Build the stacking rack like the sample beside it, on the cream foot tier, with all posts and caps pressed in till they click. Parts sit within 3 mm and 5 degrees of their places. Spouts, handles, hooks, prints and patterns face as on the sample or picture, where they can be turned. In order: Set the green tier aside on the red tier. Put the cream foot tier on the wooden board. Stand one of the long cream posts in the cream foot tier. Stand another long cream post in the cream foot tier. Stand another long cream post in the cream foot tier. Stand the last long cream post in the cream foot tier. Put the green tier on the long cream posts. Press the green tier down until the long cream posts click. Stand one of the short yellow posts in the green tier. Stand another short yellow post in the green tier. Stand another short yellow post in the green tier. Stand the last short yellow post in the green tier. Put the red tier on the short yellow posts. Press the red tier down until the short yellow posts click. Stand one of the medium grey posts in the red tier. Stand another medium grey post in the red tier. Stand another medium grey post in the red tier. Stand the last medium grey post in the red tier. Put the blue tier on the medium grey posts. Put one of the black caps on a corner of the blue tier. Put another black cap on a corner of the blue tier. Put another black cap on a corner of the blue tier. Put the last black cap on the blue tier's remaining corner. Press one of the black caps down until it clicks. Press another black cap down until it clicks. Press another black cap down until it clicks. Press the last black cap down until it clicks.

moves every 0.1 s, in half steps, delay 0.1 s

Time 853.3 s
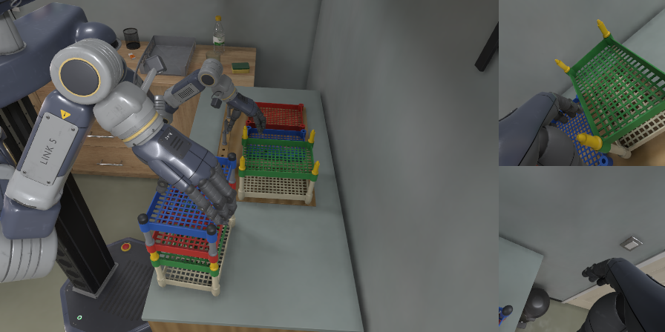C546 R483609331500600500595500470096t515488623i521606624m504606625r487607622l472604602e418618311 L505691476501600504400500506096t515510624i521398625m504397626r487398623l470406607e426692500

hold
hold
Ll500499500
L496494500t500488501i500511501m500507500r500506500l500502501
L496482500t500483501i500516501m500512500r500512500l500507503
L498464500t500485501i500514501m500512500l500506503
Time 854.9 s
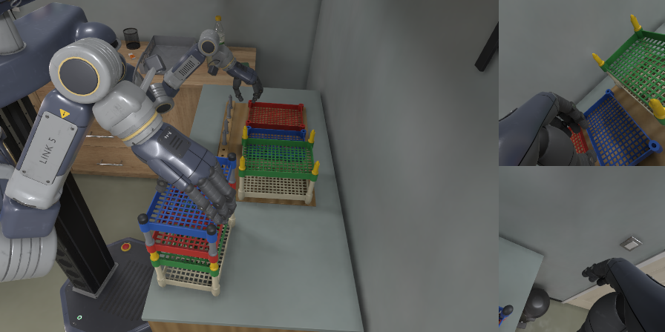C546 R483609331500600500595500470096t515488623i521606624m504606625r487607622l472604602e418618311 L506678504510599506401509514031t515477624i521431626m504429625r488430622l472429609e423686511

L503516602503508490500t500499500i500501500m500501500e476494519
L503516602503508490500t500496499i500502499m500502500e484490518
L504516600503508490500t500501500i500499500m500499500
L504520598505510487500m500501500
L502530594505512485500
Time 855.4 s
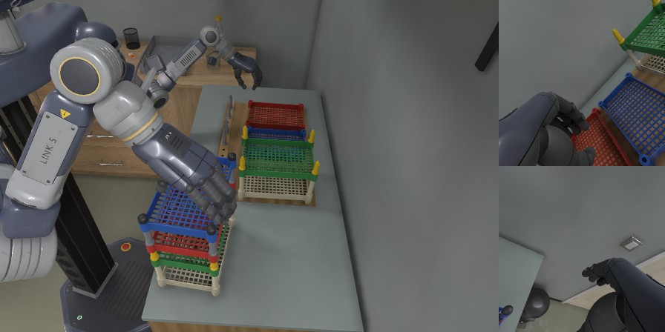C546 R483609331500600500595500470096t515488623i521606624m504606625r487607622l472604602e418618311 L508683532520598507404518522024t515472624i521435625m504432625r488432622l472430609e417684515

L501546586505510487500
L501564570
L501582550
L501594528
L499596512e494516484
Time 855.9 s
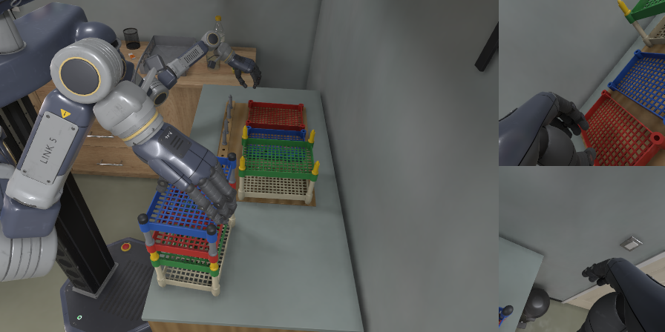C546 R483609331500600500595500470096t515488623i521606624m504606625r487607622l472604602e418618311 L509699557529595507408526530026t515474624i521433625m504433625r488432622l472430609e417683517

L498590504
L498576500
L498552496
L498528498
L498508498
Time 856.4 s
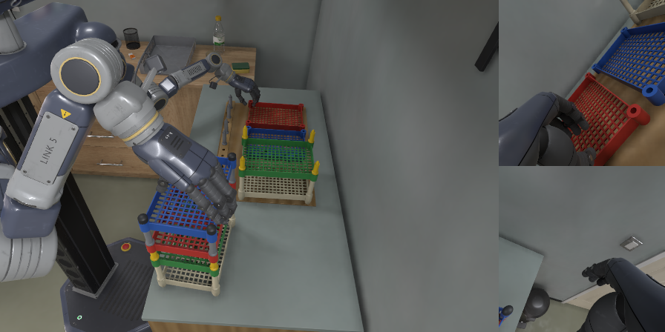C546 R483609331500600500595500470096t515488623i521606624m504606625r487607622l472604602e418618311 L510722558529595508408526530026t515474624i521433625m504433625r488432622l472430609e417686513

hold
hold
hold
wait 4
L498508498500502500500
L498522496
